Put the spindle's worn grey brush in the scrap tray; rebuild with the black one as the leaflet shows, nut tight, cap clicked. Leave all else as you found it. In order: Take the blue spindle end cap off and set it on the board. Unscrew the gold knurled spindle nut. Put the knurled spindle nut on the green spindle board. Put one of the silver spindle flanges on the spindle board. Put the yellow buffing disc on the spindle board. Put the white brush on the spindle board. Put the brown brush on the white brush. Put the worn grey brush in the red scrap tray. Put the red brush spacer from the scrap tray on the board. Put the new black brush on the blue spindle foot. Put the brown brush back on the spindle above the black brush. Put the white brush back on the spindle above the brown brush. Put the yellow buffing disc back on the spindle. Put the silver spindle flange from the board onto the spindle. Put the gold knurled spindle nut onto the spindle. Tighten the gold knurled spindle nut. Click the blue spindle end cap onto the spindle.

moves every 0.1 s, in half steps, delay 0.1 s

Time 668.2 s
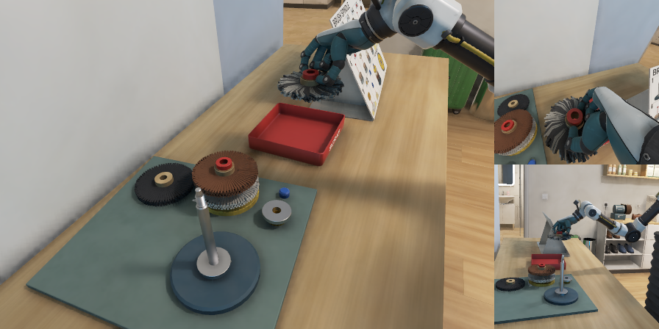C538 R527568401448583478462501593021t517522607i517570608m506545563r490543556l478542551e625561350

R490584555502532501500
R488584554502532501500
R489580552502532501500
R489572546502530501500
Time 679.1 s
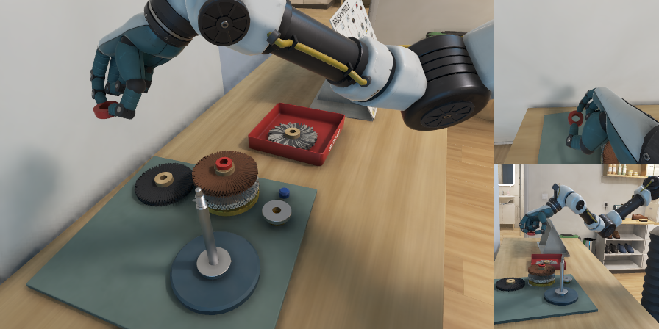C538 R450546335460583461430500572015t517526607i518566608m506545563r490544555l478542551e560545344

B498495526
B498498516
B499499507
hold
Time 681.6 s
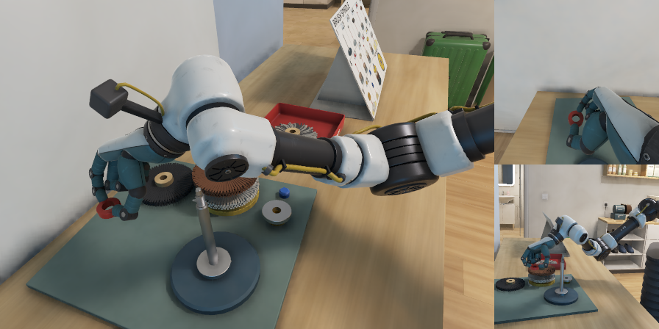C538 R447577324463583459425500566015t517526607i518566608m506545563r490544555l478542551e553575343

hold
R503494499
hold
R504500500500500500500
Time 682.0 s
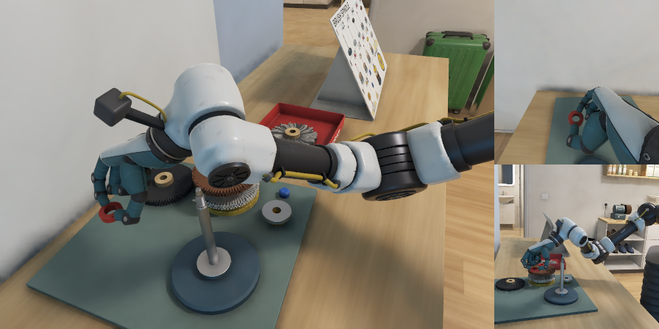C538 R447578324463583459425500566015t517526607i518566608m506545563r490544555l478542551e552579345

hold
hold
R501504516500496500500
R502512538500492500500
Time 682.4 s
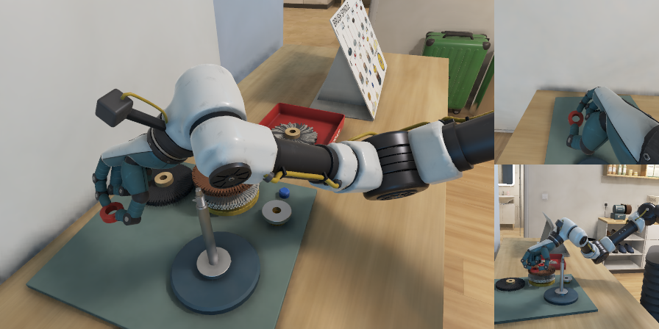C538 R447579324463583458425500566015t517526607i518566608m506545563r490544555l478542550e552579345

R503520568500490500500
R504528586500486500500
R504532599499484502500
R505534602499482502500
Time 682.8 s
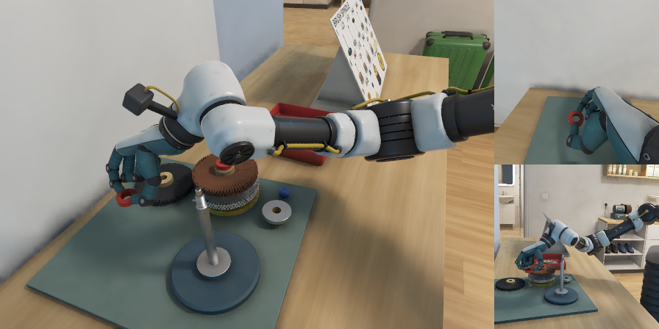C538 R447584339467583456420500560015t517526607i518566608m506545563r490544555l478542550e557573361

R504534604500482500500
R502532603500482500500
R503532605500482500500
R503530605500484500500
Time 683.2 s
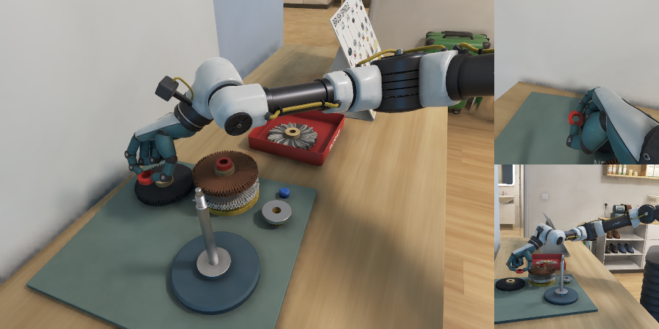C538 R447592360473583451413500548015t517526607i518566608m506545563r490544555l478542550e564559377

R503530601500484500500
R503528592499484502500
R504524571500488500500
R507516545502492501500
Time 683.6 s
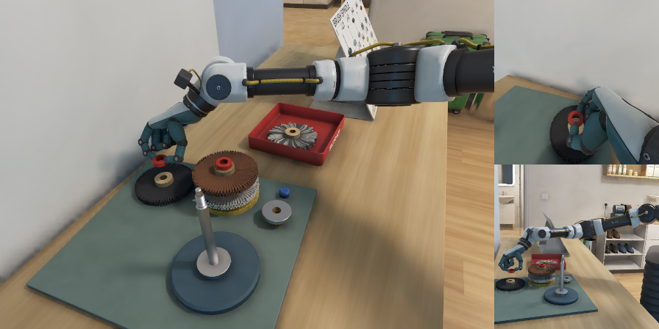C538 R447599381478583448408500539015t517526607i518566608m506545563r490544555l478542550e561556376

R506506520502494501500
R506500505
hold
hold
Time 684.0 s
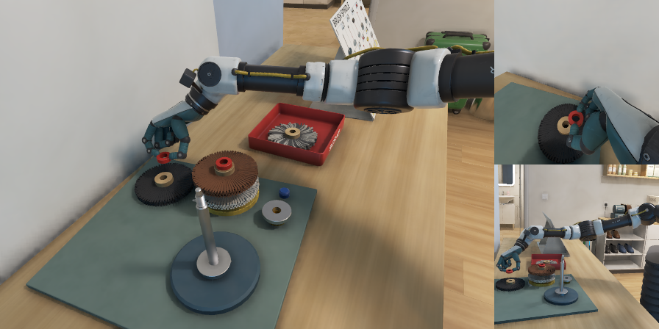C538 R447601385480583447406500535015t517526607i518566608m506545563r490544555l478542550e556556371

hold
hold
hold
R509494495
hold
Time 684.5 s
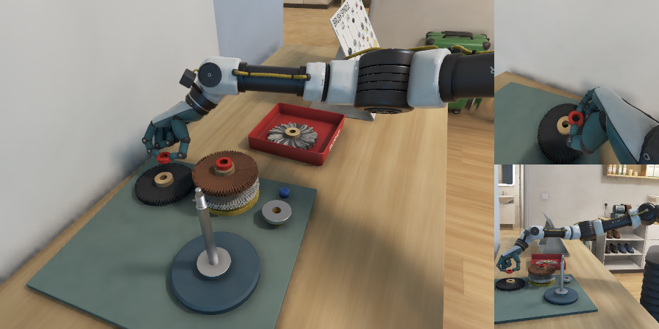C538 R447601385480583448406500535015t517526607i518566608m506545563r490544555l478542550e556556371

hold
hold
R506496496
hold
R502502490
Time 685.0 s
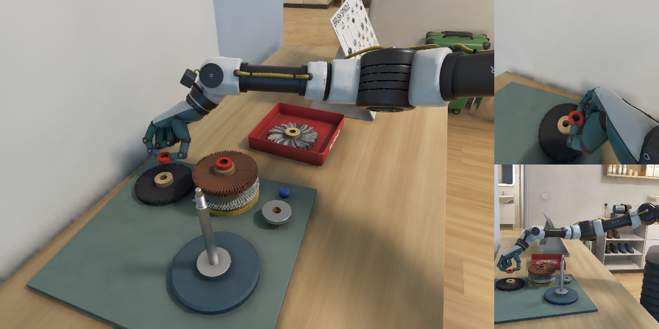C538 R448601385480583448406500535015t517526607i518566608m506545563r490544555l478542550e557556372

R498512477
R497520468
R498522471
R500522480
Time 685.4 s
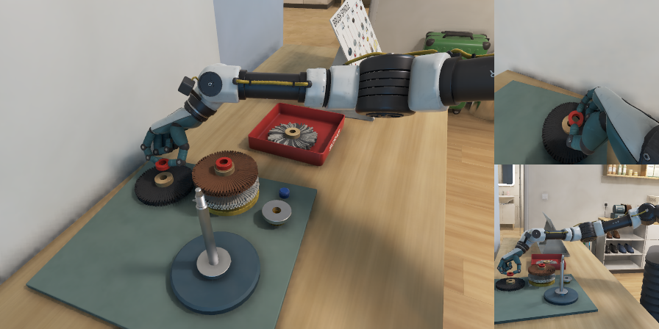C538 R447604381480583448406500535015t517526607i518566608m506545563r490544555l478542550e556558371

R502520490
R504514495
hold
hold
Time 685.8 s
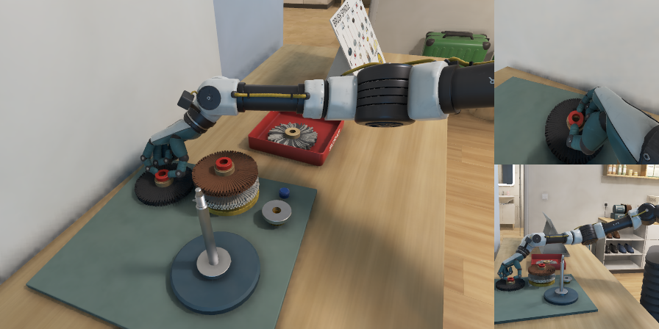C538 R446609379480583448406500535015t517526607i518566608m506545563r490544555l478542550e555561368

hold
Rt500504498i500495498
Rt500500501i500499500
Rt500498500i500502500
Rt499495500i500504500
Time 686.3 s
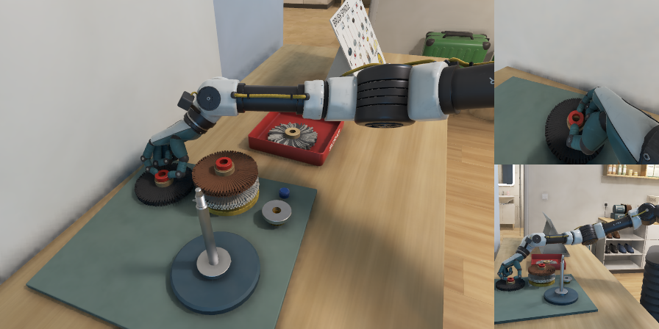C538 R446609379480583448406500535015t517526607i517566608m506545563r490544555l478542550e555561368

Rt499492499i499509499m500499503r500499502l500499501
R505496498i499508499m500499507r500496504l501497503
R505502498t500497500i499505500m500498507r500499505l500498504
R506510501i500501500m500499507r500499503l501499506
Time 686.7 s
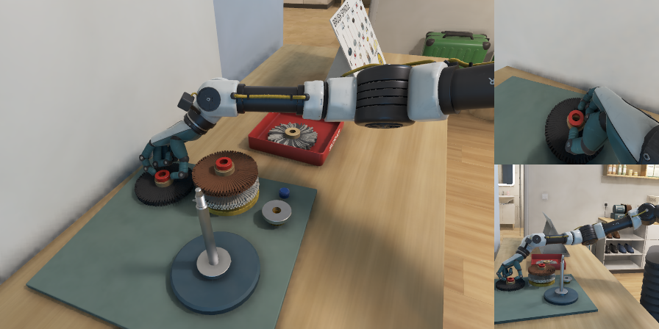C538 R446609379480583448406500535026t516519606i517574608m506544566r490542557l478541552e555561368

R505508498t500501500m500500505r500500506l500499505
hold
R505494498r500499504l500500502
Rl501500502
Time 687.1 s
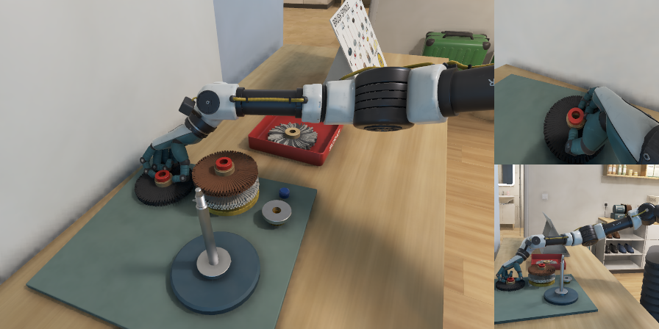C538 R446611379480583448406500535026t516519607i517575608m506543573r490541564l478539558e554562367

Rr500500501
hold
Rt501505500i500495500
hold
Rt501504500i500495500
Rt500499499i500498499
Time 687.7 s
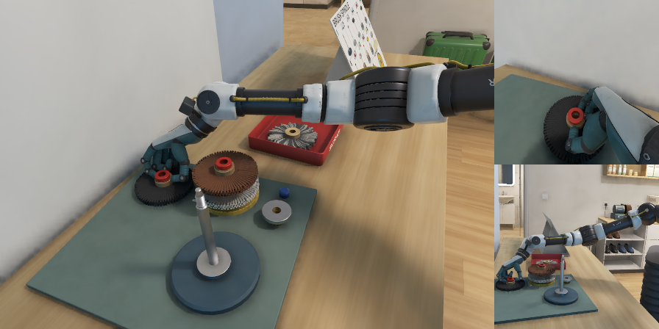C538 R446611379480583448406500535021t516521607i517572608m506544574r490540566l479539560e554562367

R505494498t500504498i501493497m500500498r500500498l500501498
Rt501510497i502489495m500500497r500500497l500500497
Rt501514496i502487495m500500497
Rt501515496i502486495m500500497r500500497l501500497
Rt501516495m500500497r500500497
Ri503485494m500500497l501501498
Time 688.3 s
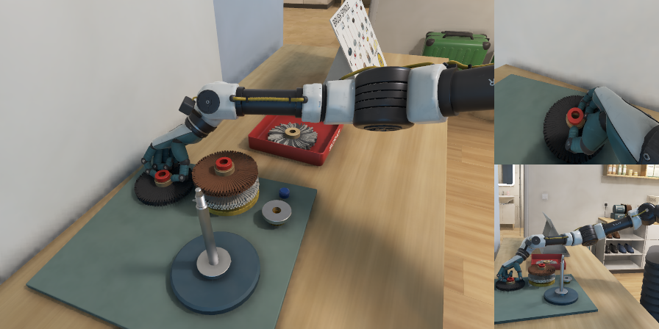C538 R446611379480583448406500535021t516521607i517571607m506544570r491540563l479539557e554561367

Rm500500497r500500497l500500498
hold
Rt501516494i502484493m500500497r499500497l500500498
Ri502484493m500500497r499501498l500501498
hold
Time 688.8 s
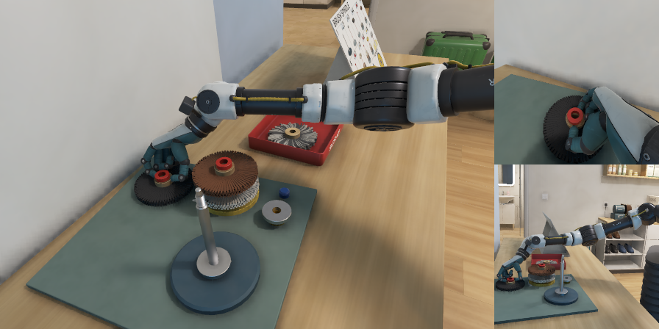C538 R446611379480583448406500535021t516522607i517571608m506544566r491540559l479539553e554561367

Rm500501498r500501499l500501499
R505492498
R506478496r500501499l500501499
R503464495
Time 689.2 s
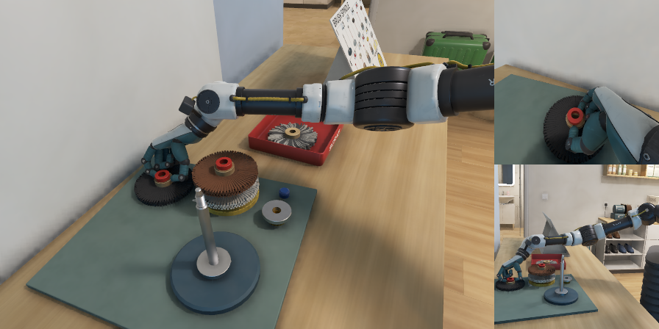C538 R446611379480583448406500535021t516522607i517571608m506545563r490541557l478541552e554561367

R494460484
R488468470r500502499
R485482457
R490492455
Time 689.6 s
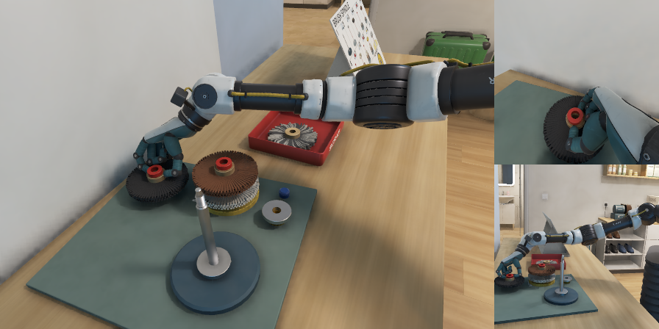C538 R444605375480583448406500535021t516522607i517571608m506545563r490543556l478542551e554561367

R512494457
R536492462
R548490469
R544490477
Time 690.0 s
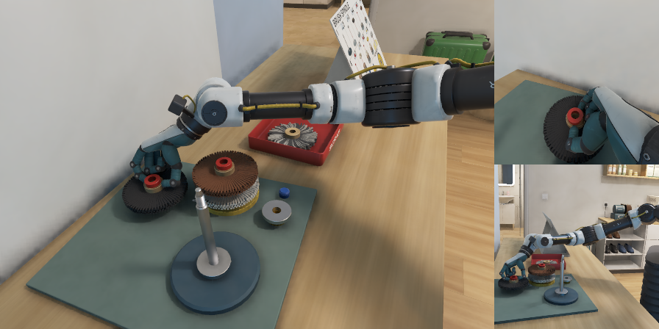C538 R446605367480583448407500535021t516522607i517571608m506545563r490543556l478542551e559563371

R529492485
hold
R504496497
hold
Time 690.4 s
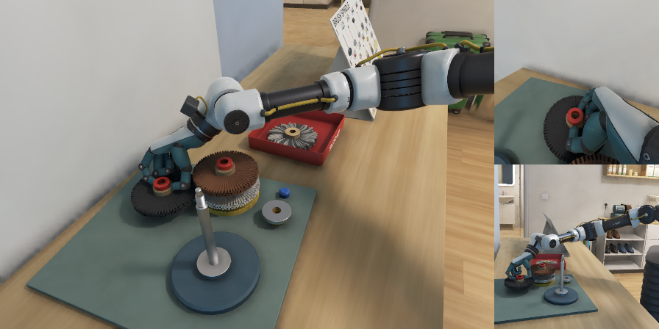C538 R451604364480583448407500535021t516522607i517571608m506545563r490543556l478542551e565558378

hold
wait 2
R504494502
hold
hold
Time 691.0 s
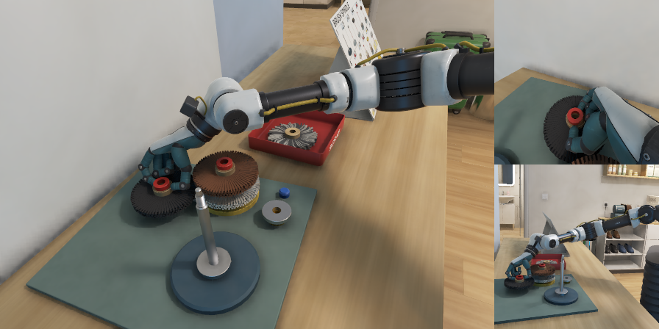C538 R451604365480583448406500535021t516522607i517571608m506545563r490543556l478542551e565559378

hold
R504492497
R504484497e496498494
R504470500e497488492
R504458500e498478490
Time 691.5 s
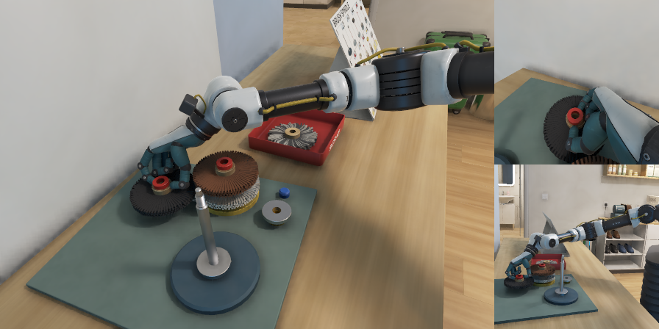C538 R450603365480583448406500535021t516522607i517571608m506545563r490543556l478542551e565558378

R506450501e498472490
R505444498e498468490
R504444497e498466490
R505454498e497472488
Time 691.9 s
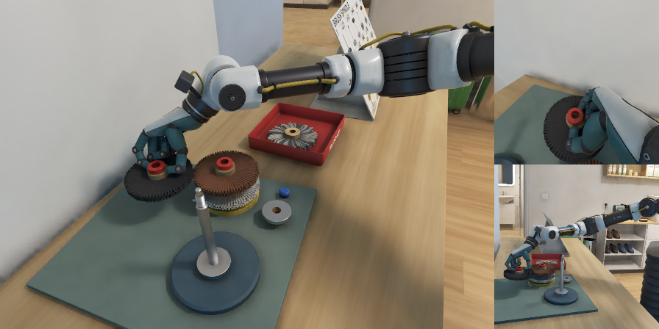C538 R450592365480583448406500535021t516522607i517571608m506545563r490543556l478542551e565552377

R504458500e497472488
R503458499e495472487
R504460497e497472488
R505460498e497470488
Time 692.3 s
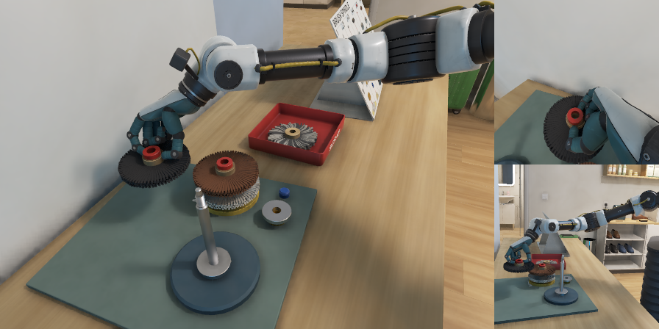C538 R450584365480583448406500535021t516522607i517571608m506545563r490543556l478542551e565545375

R504456500e497464488
R503452499e495462487
R503452499e496462489
R505456498e496464489
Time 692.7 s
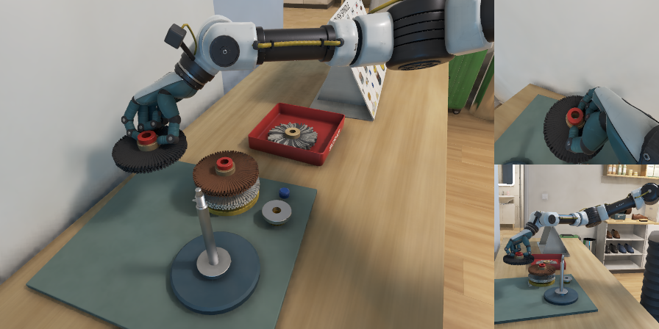C538 R450575365480583448406500535021t516522607i517571608m506545563r490543556l478542551e565538374

R505454498e496462489
R504454497e496460489
R503454499e494460488
R503454499e495460491
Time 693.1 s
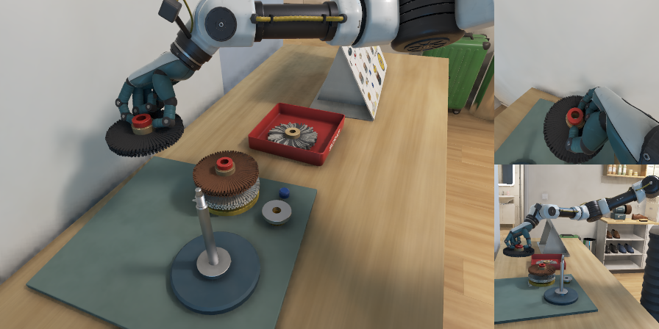C538 R451567365480583448406500535021t516522607i517571608m506545563r490543556l478542551e565530373

R505456498e495460491
R505458498e495460491
R505464498e494462488
R504474497e494472488
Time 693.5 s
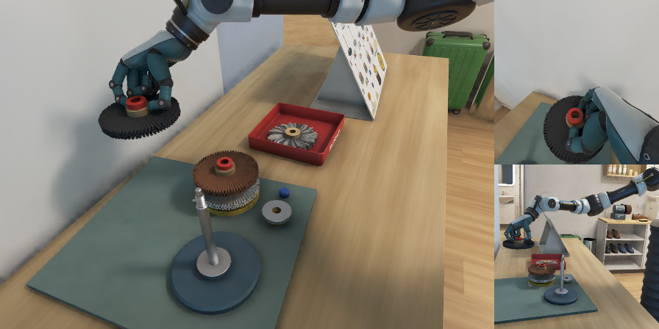C538 R451559365480583448406500535021t516522607i517571608m506545563r490543556l478542551e565521372

hold
hold
hold
hold
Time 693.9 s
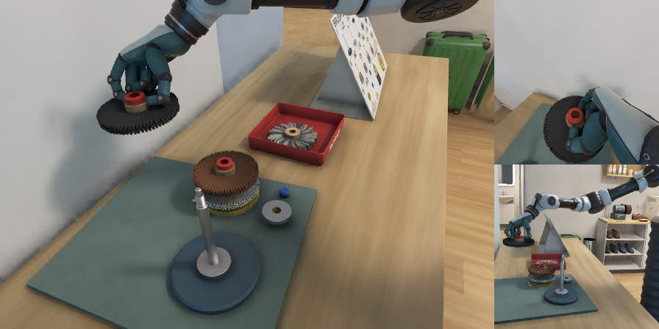C538 R451557365480583448406500535021t516522607i517571608m506545563r490543556l478542551e565518370

hold
hold
B502501497
B508507485
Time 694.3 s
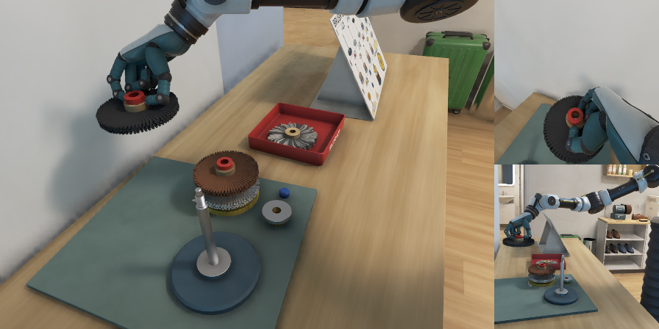C538 R451557365480583448406500535021t516522607i517571608m506545563r490543556l478542551e565518371

B517515468
B526522452
B532526443
R500496491501500498500 B533527441
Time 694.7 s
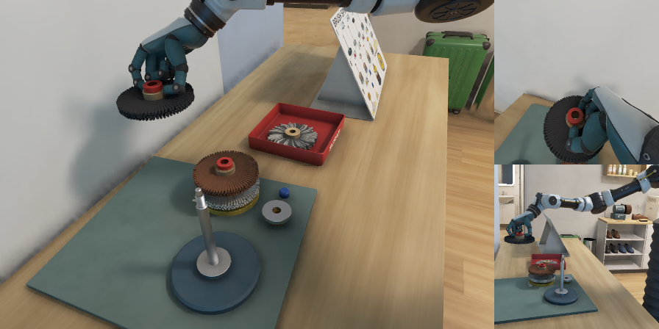C538 R457557376474583450411500546021t516522607i517571608m506545563r490543556l478542551e570518369

B528523449
B521517462
B511509480
hold
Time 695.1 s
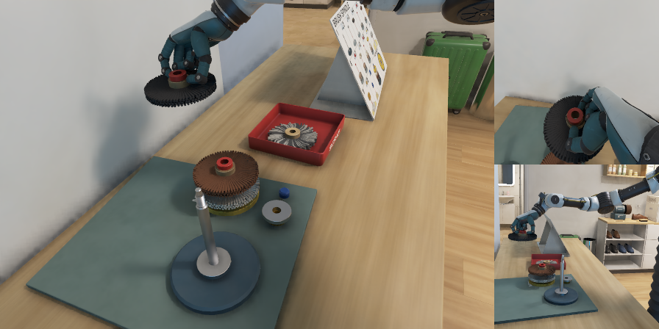C538 R465557386469583454418500557021t516522607i517571608m506545563r490543556l478542551e577518364

hold
hold
hold
R499492488
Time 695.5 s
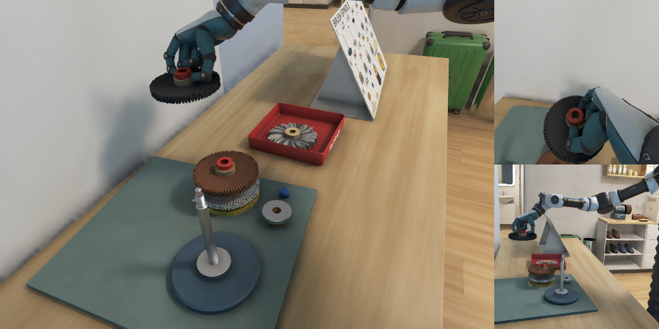C538 R466557388468583454418500558021t516522607i517571608m506545563r490543556l478542551e578517364

hold
hold
hold
hold
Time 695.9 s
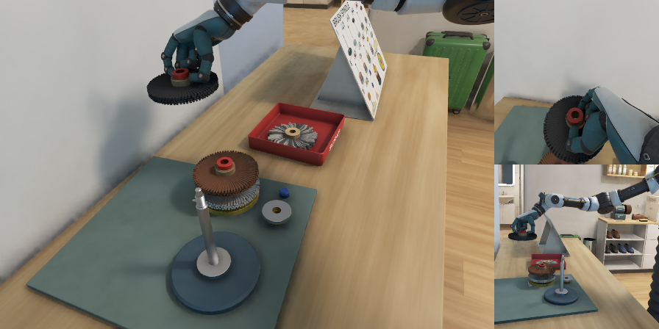C538 R466557387468583454418500557021t516522607i517571608m506545563r490543556l478542551e577518364

hold
R505496476500502500500
R506498450
R507502419500504500500
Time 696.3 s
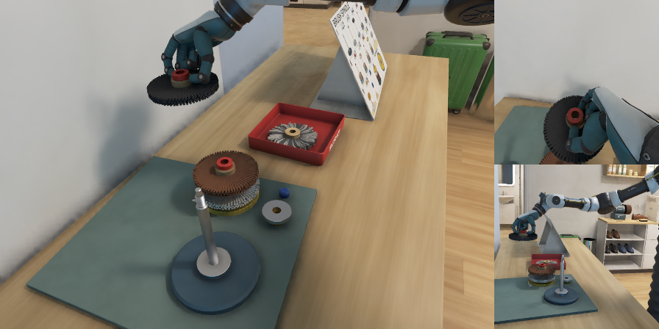C538 R466557384468583454419501558021t516522607i517571608m506545563r490543556l478542551e578518364

R508504400500506500500
R509506387500508500500
R508506384499508502500
R507506386499508502500
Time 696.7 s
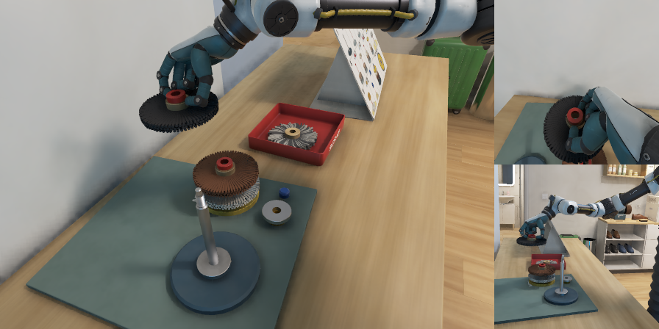C538 R467559364466583456421500562021t516522607i517571608m506545563r490543556l478542551e584525363

R508504393500506500500
R507502415500504500500
R504500440500502500500
R502500468500502500500
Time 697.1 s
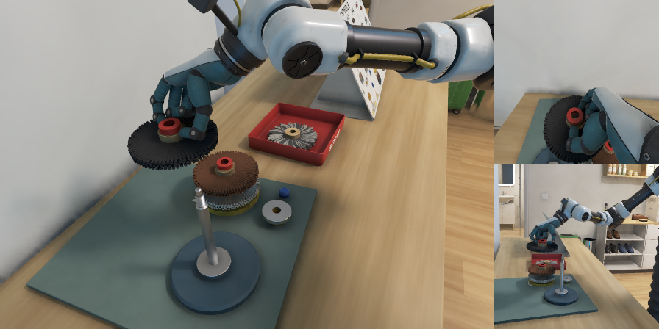C538 R468560345463583458424500565021t516522607i517571608m506545563r490543556l478542551e585537353

R502498487
hold
hold
hold
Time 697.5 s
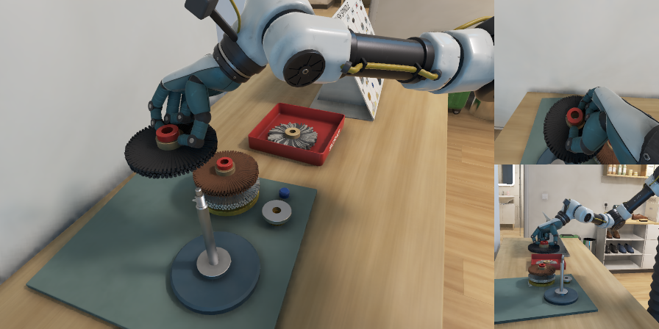C538 R468561342463583458425500566021t516522607i517571608m506545563r490543556l478542551e585539349

hold
R501498498t503517494
hold
hold
R501496498
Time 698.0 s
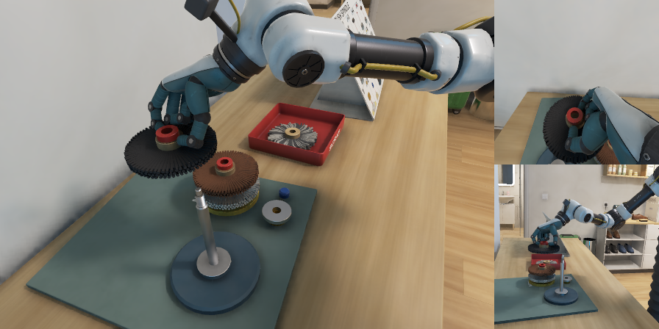C538 R468561342463583458425500566021t518521607i517571608m506545563r490543556l478542551e585539349

hold
hold
R511496481
R522496462
R537498440
